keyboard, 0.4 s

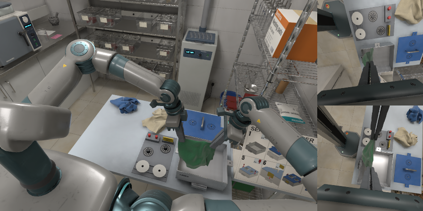R 250 646 458, -29 95 8, 25 -1 97, 4. L 116 647 490, 28 96 -8, 26 1 97, 4. Base. Camera 912, 1 68 74, 100 -2 0

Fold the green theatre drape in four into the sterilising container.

R> d38 f4 s17 L> d38 f4 s17
